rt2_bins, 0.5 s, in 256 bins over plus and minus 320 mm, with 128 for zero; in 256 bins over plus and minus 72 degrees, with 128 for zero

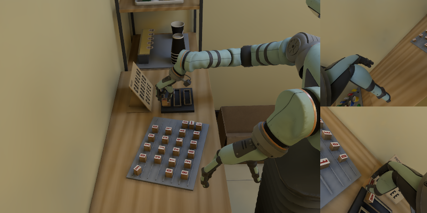R 549 -343 87, 0 1 -100, 100 -4 0, 8, tips 12 25 104, 14 53 105, 6 38 53. L 392 324 391, 0 0 -100, -100 0 0, 81, tips 13 10 103, 18 -89 104, 3 -89 105. Base. Camera 491 738 903, 6 -78 -62, -100 -3 -6

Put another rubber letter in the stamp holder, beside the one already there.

0 125 104 125 127 128 131 255 129 128 128 128 128 128 128 128 128 128 128 128 128 128 128 0 128 128 128 128 128 128 128 128 128 128 128 128
